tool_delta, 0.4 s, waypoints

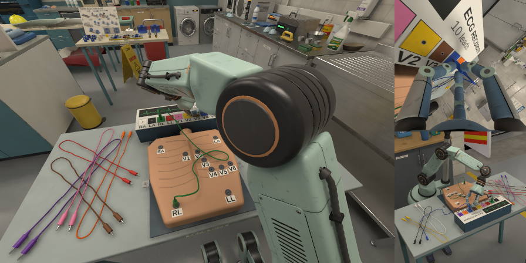R 24 368 502, 60 69 40, 56 -72 42, 10, tips 0 -18 147, 11 2 146, -10 2 146. Base. Head -13 46. Camera 484, 0 72 70, 100 0 0

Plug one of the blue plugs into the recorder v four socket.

R500495504500500500490t500500500i485498492m515497492 E500500
